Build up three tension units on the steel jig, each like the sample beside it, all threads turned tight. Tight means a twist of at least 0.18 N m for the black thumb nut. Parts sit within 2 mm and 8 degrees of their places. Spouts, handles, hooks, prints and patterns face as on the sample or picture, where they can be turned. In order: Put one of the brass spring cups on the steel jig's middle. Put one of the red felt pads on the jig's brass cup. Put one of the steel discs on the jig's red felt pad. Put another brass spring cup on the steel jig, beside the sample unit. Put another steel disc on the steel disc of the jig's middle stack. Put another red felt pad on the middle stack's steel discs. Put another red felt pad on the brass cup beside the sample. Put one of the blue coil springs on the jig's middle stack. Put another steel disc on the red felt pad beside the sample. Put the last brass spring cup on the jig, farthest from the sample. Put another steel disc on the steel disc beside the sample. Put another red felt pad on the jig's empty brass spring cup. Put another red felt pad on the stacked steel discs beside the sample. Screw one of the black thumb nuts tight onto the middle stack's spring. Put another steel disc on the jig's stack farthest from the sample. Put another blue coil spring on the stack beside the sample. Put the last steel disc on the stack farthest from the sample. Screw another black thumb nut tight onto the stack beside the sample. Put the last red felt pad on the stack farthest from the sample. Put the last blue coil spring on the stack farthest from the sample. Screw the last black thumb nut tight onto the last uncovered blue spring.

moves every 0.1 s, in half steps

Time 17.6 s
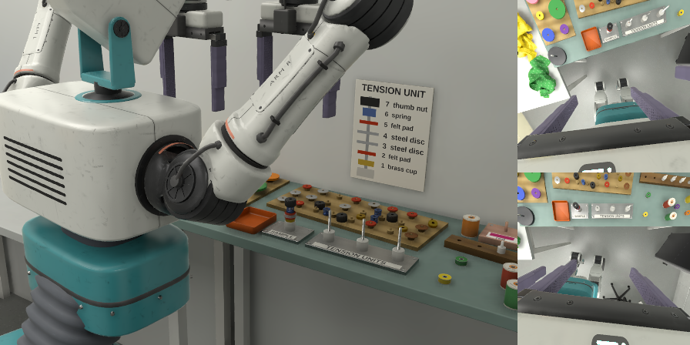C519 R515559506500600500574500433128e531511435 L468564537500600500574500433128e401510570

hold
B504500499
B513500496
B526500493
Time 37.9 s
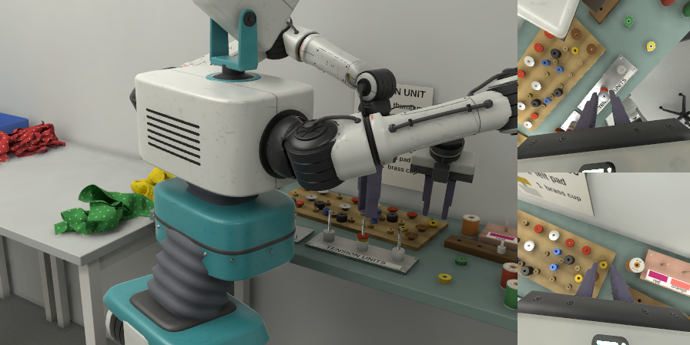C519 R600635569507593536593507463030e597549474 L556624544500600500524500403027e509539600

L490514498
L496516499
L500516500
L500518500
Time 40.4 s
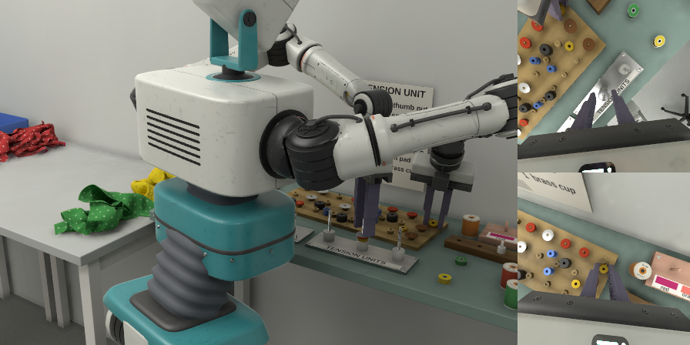C519 R600642572504594533593509464021e598552480 L555632544500600500524500403037e510542600

R500496500 L496448509
R500486500 L485456536
R497472497 L477472562500500498500
R482456489498500501500 L474488584e452484564
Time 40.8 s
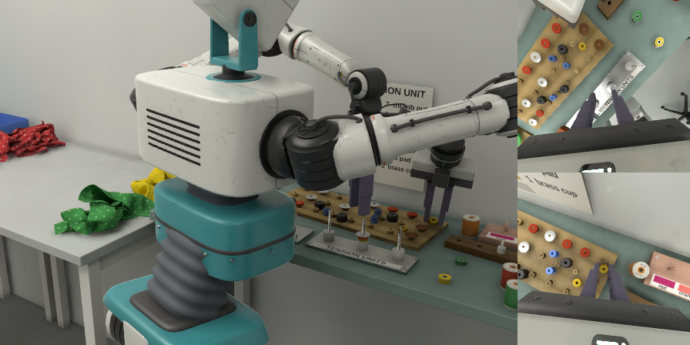C519 R600639572504594533593509463021e598551478 L552623551501600500524500403037e504537607

R461446480494500501500 L473498594e447490566
R439448473489500502500 L474504599502500500500
R421458469485500503500e485456505 L478510602
R413468469483500502500e482454516 L482514601502500499500
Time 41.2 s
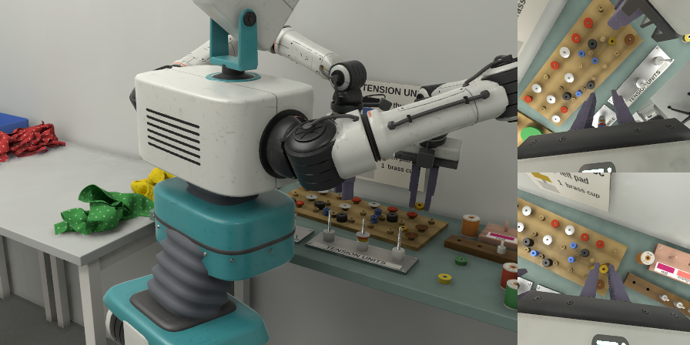C519 R588628566503596526593507463021e595543477 L547624573501600501524500403037e492537622

R409474470483500502500e482460522 L482516601504500499500
R406478473485500503500e483464529 L484516599
R405482477485500505500e481464537 L488518600
R404486479485500505500 L490522601502500499500
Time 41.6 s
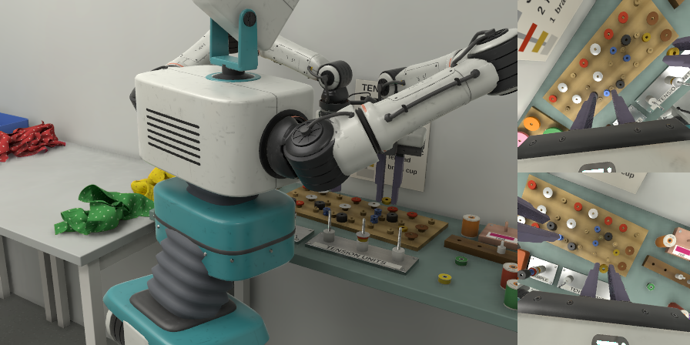C519 R567622560502599515592504462021e591534483 L543628595502600502524502403037e480541632

R403488483485500503500 L491524599
R407492486485500503500 L494524593
R414496492487500503500 L497524588504500499500
R433500496489500504500e474482549 L500522570e483512512
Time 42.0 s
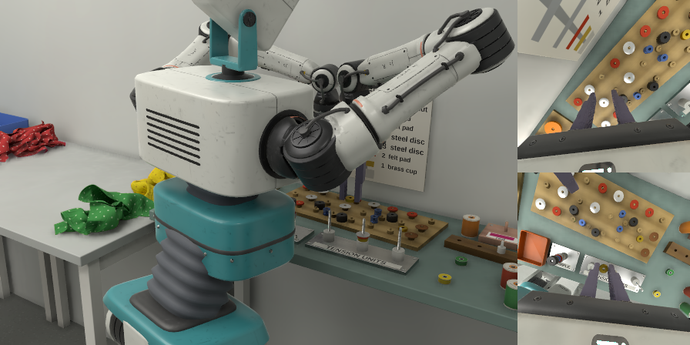C519 R547621557501600504592500461021e585528495 L542633616503600503523503403037e471546639

R453500499493500502500 L501516548e490506506
R471500501 L503510530
R483502502498500501500 L505508515
R492502500 L502504507
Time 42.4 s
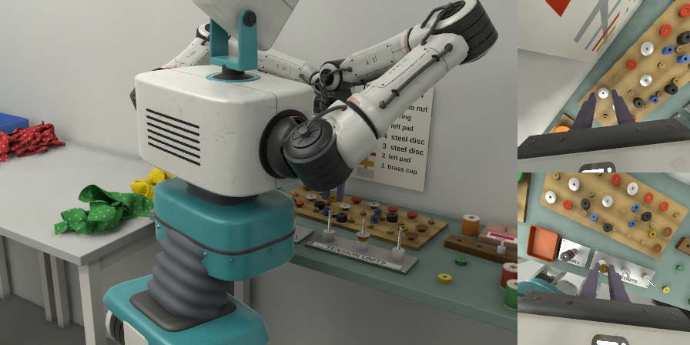C519 R539621557501600500592500461021e582526501 L542636623503600504523503403037e470548640

hold
R500500500
hold
R500502500
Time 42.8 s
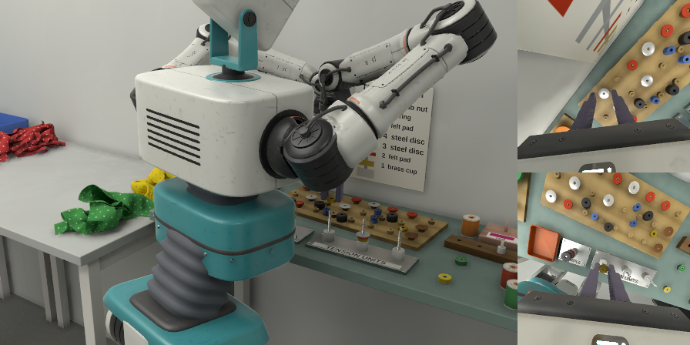C519 R539621557500600500592500461021e582526502 L542636623503600504523504403037e470548640

R498506493
R495512488
R496516489
R499516494
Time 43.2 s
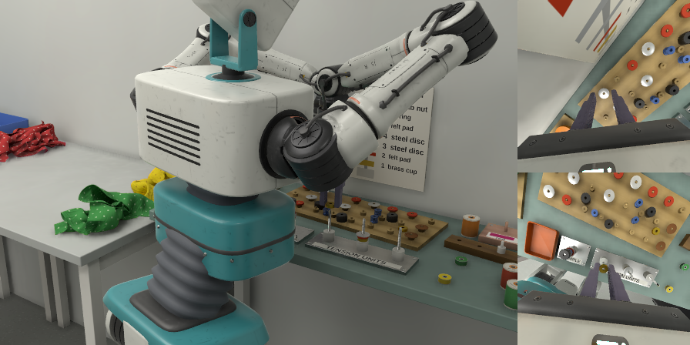C519 R538624555500600500592500461021e582526502 L542636623503600504523504403037e470548640

R499516498
R500516500
R500522500 L500508500
R500528500 L500518500
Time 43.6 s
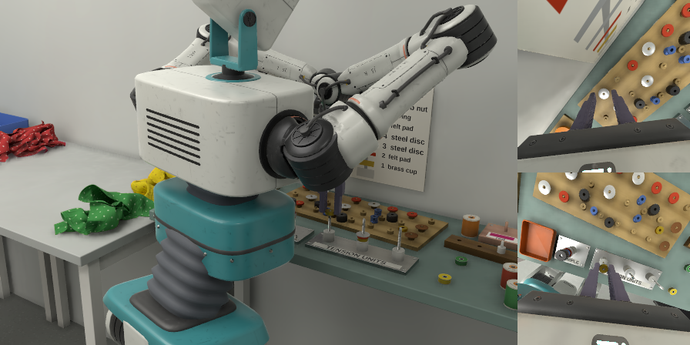C519 R538628555500600500592500461021e583528503 L542637623503600504523504403037e470548640

R500536500 L500524502
R500542500 L500524502
R500538500e500512516 L500518500
R500528500e499506512 L500510500
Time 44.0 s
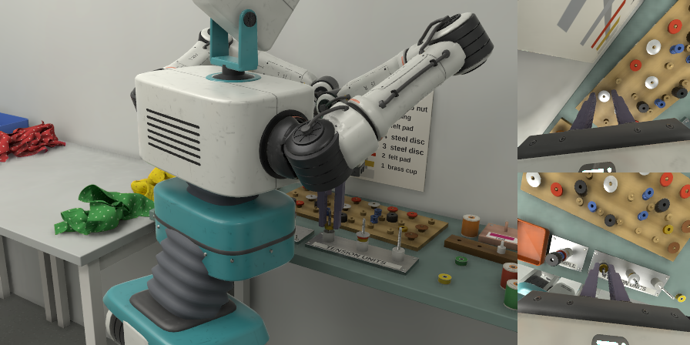C519 R538636555500600500592500461021e583531507 L542641624503600504523504403037e471551640

R500514500e501504506
L500502500
hold
R500500500500500500512 L500500500500500500484
hold
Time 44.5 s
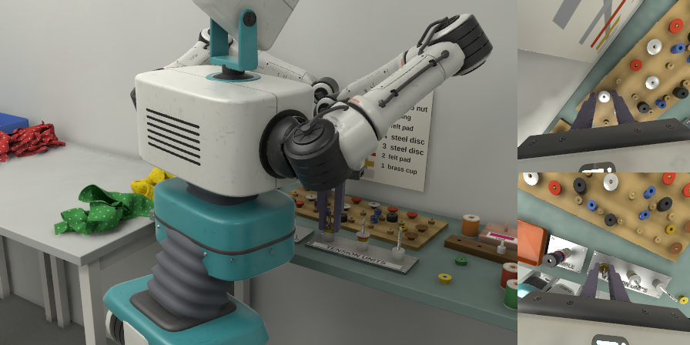C519 R538637555500600500592500461021e583532508 L542642624503600504523504403037e471551640

R500502502
hold
hold
hold
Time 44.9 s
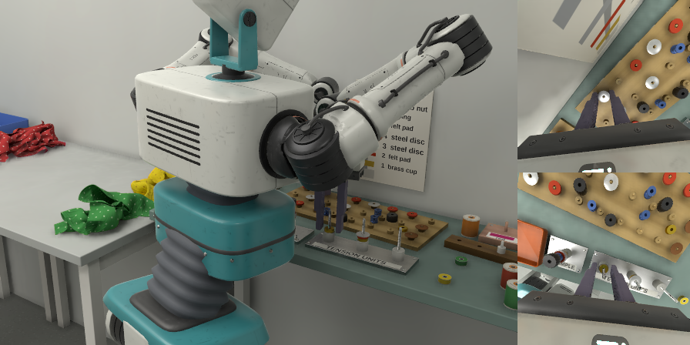C519 R538638555500600500592500461033e583532509 L542642624503600504523504403027e471551640

L500500500500500500494
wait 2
R500498500
R500494500
R500480500
R500466498 L500496500
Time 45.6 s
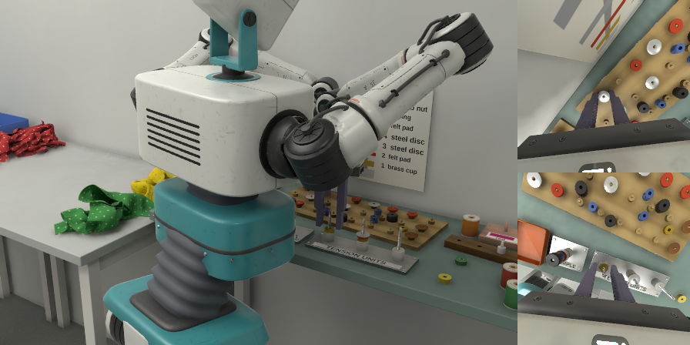C519 R538635555500600500592500461033e583531508 L542642624503600504523504403027e471551640

R504452499 L499484498
R512442503e500478467 L498470491
R540454512e509490463 L493458468
R571474519e519510463 L488452439
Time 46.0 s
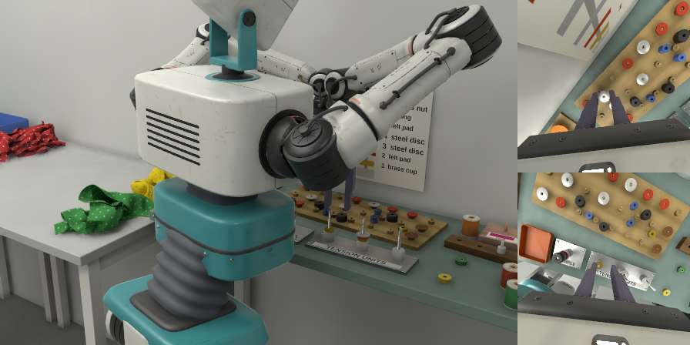C519 R545624557500600500592500461033e584528501 L541634619504600505523504403027e470548640

R595492525e524522469 L491456418498500501500
R605500527e525526475 L496464404
R608504530e523528483 L501472400
R608508530e519528490 L506478399498500500500
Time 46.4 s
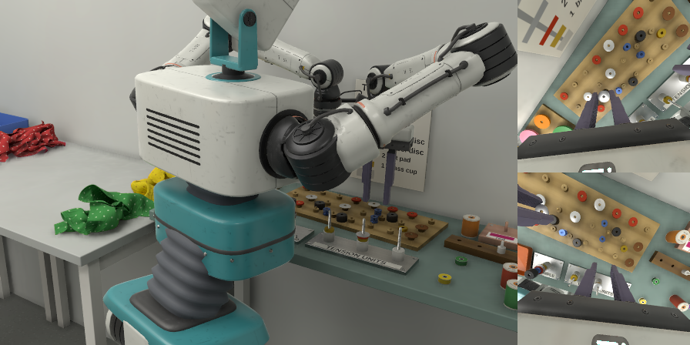C519 R567624563499600500592500461033e589534495 L540627598503600504523503403027e475541635

R606510530e515528497 L510482398
R601510526e512526503 L516482399
R581510522e509522506 L520484398
R560510516e504514507 L524486399496500499500
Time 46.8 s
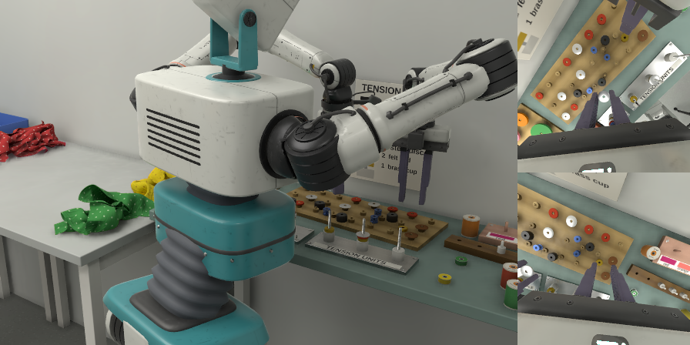C519 R587626568499600499592500461033e592540496 L544623575503600503523503403027e488536625

R538506513 L528490400
R520504509 L532492403e557494433
L537494406498500500500e554496431
R502500500 L539496413e549502434
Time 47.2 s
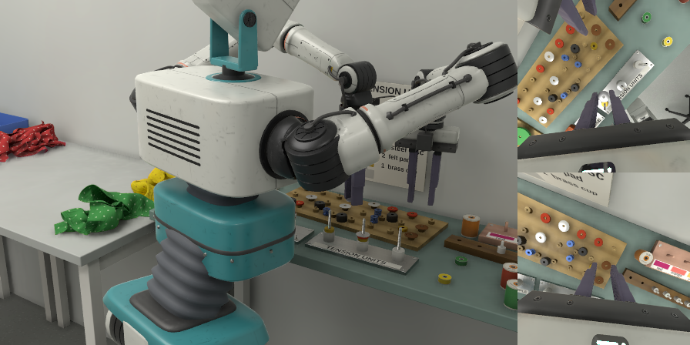C519 R591627569500600500592500461033e592542497 L552622554503600502524501403027e501535610

L535498432
L528500453
L521502472
L513502487
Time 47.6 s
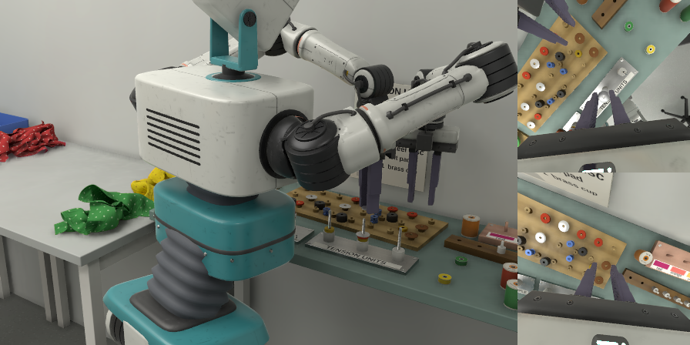C519 R591627569500600500592500461033e592541497 L557622545503600502524501403027e508537600

L505500495498500500500
L502500499
hold
hold
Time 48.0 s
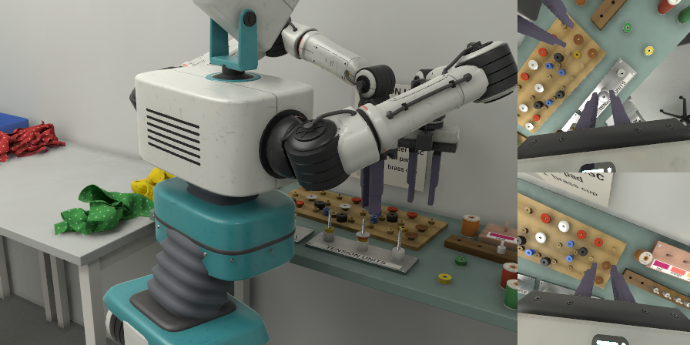C519 R591627570500600500592500461033e592541497 L558622544503600501524500403027e508537600

L490508498
L482516496
L484516498
L492514500
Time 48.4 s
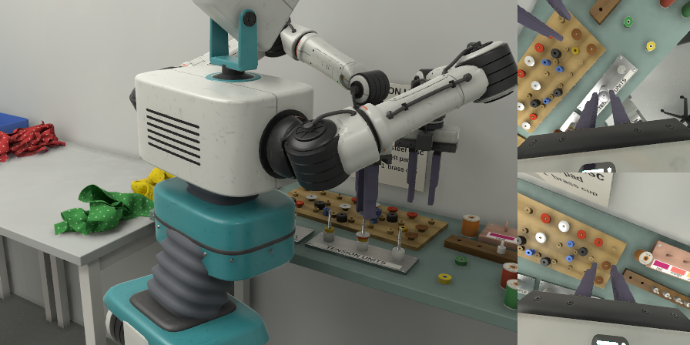C519 R591627569500600500592500461033e592541497 L555625544504600501524500403027e508537600

L498514500
L500516500
L500524500
L500532500
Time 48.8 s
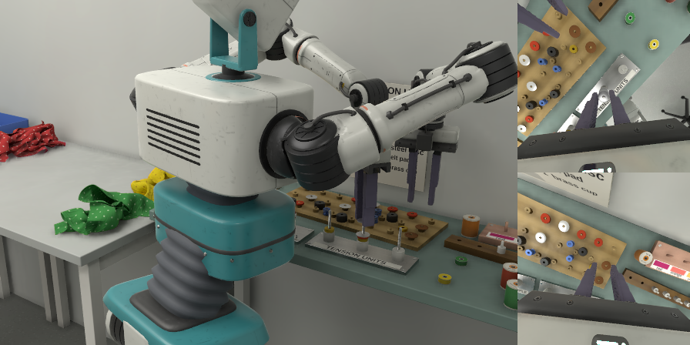C519 R591627569500600500592500461033e592541497 L555629544503600501524500403027e509539600

L500534500
L500532500500502498510
L500520500500502498506
L500508500
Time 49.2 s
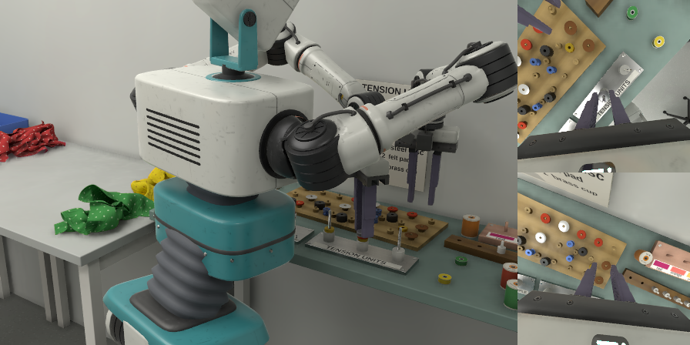C519 R591627569500600500592500461033e592541497 L555635544504600501523500403027e510542600

hold
hold
L500500500
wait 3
L500498500
L500494500
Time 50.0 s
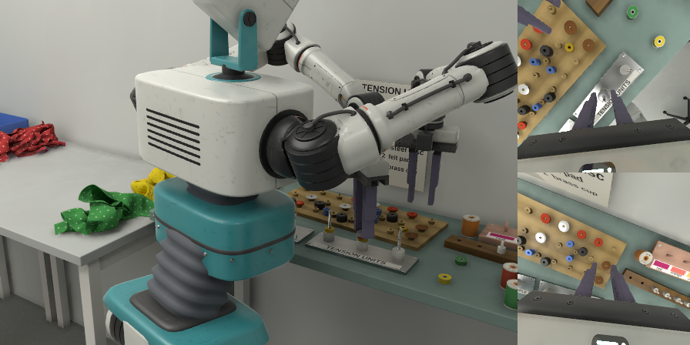C519 R591627569500600500592500461033e592541497 L555635544504600501523500403033e510542600

R494502507 L500482500e494486499
R486504517 L500468502e490478500
R476506533 L496452507
R466508547 L489444518
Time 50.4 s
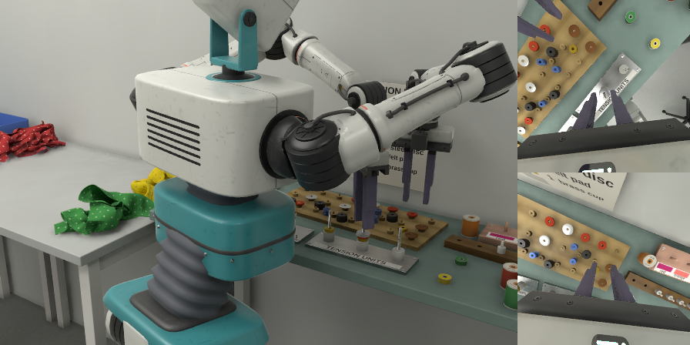C519 R588628573500600500592500461033e591542501 L555628544504600501523500403033e508538601

R455510557 L474456549500500502500
R450512564 L461476577
R449514568 L455494592500500502500
R449514568502500500500e466510566 L452506596e437498575
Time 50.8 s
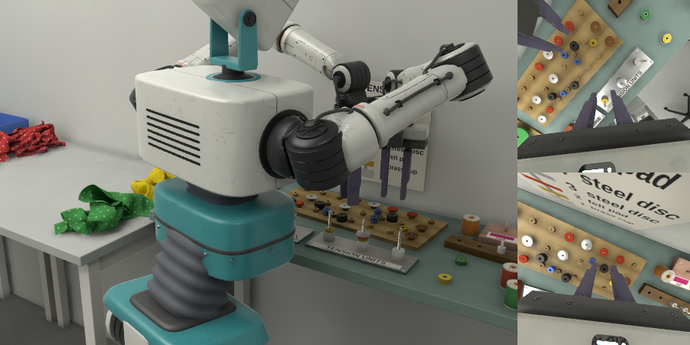C519 R578631587500600499592499461033e586544515 L547622559504600501523500403033e498535614

R449512566 L450516595499500504500e434504570
R450514564 L450520595e431510566
R455516559 L453526594e432516560
R461514550 L453530592501500502500e431520555
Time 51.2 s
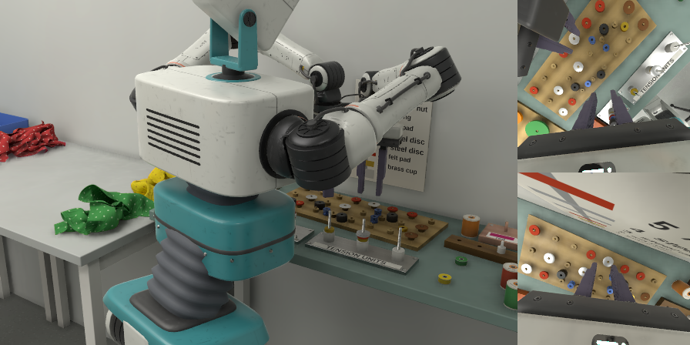C519 R567634601500600500592500461033e577548529 L536626580503600500523499403033e482537629

R472510539 L456534590501500504500e433524548
R481510526 L457536584
R489508518 L466532566
R493504511 L476526548
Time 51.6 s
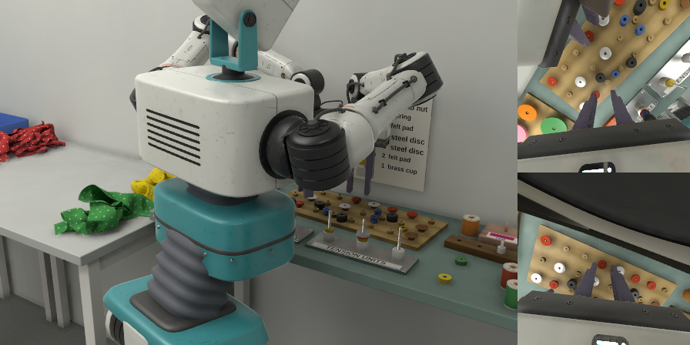C519 R562636607500600500592500461033e572551535 L527633598501600500523499403033e468543639

R497502503 L487518530
L492512517
hold
hold
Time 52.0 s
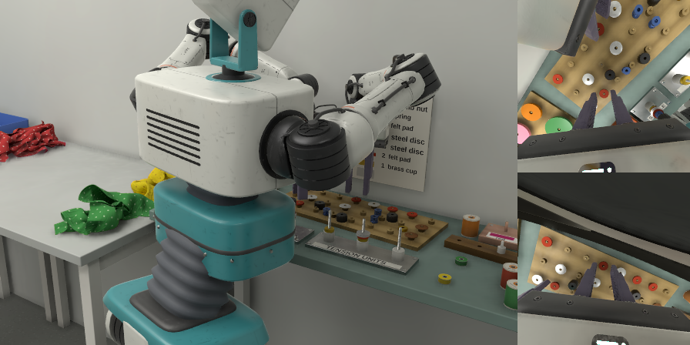C519 R562636608500600500592500461033e572552535 L525636602501600500523500403033e464545640

hold
hold
R500508500
R498516500
R498522500
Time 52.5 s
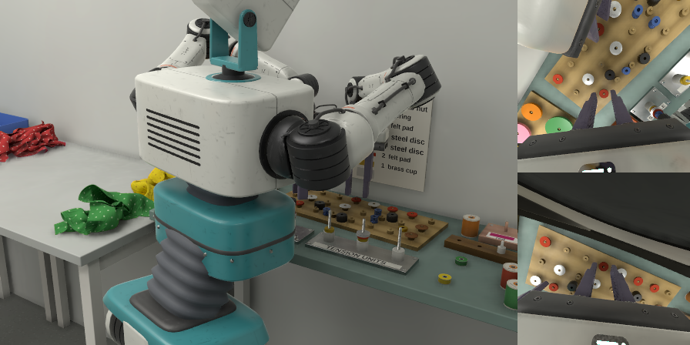C519 R561638608500600500592500461033e572552536 L525636602501600500523500403033e464545640

R500522500
R500516500
R500510500
hold
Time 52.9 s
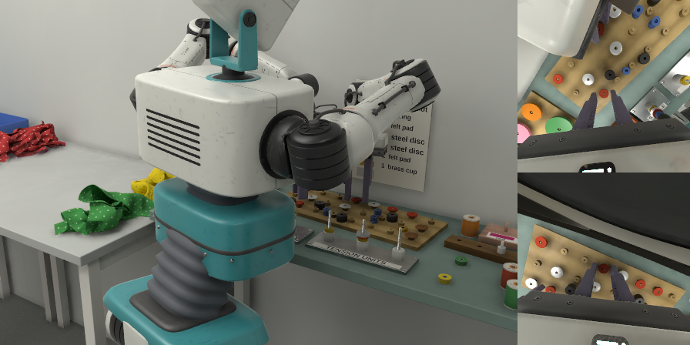C519 R561642608500600500592500461033e572554536 L525636602501600500523500403033e464545640

hold
R500500500500500500485
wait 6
R500500500500500500493
hold
hold
hold
R500498500
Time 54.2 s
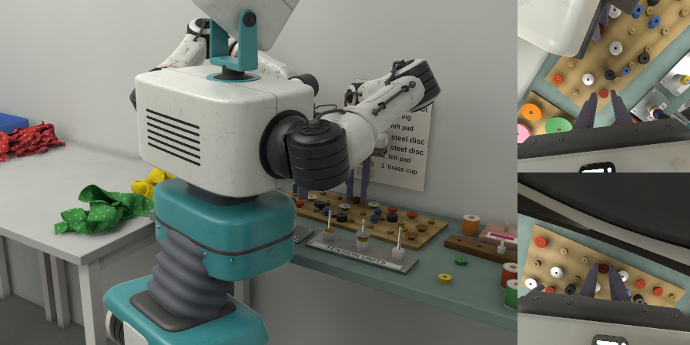C519 R561642608500600500592500461024e572554536 L525636602501600500523500403033e464545640

R500494500
R500482500
R501468494
R506454466
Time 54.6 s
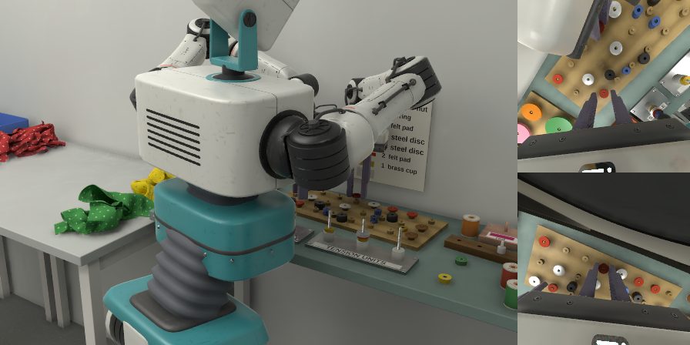C519 R561638607500600500592500461024e572552535 L525636602501600500523500403033e464545640

R509444436
R508448414e543440424
R503460400e540446417 L500500500
R499470393e536454412
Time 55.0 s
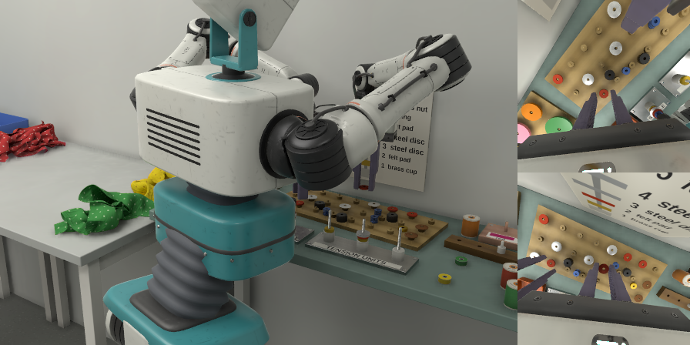C519 R563627590501600501592500462024e581540519 L525636602501600500523500403033e464545640

R495476392
R489480390
R485484390
R482488393e514478415
